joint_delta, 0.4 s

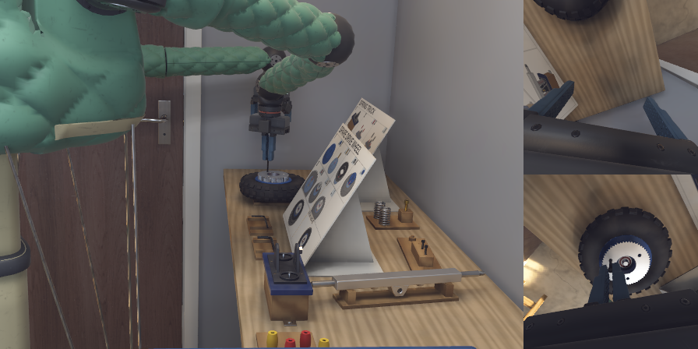R joints 78 -8 -106 63 85 -71 -138, 766 323 126, 0 0 -100, 54 -84 0, 7. L joints 52 47 -51 76 63 -92 44, 886 488 181, 0 0 -100, -41 91 0, 110. Torso joints 923. Base. Camera -413 -1347 591, 55 80 -25, 83 -56 3

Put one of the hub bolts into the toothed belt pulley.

R491493489485500512494493 L501500500500500499500500 T499
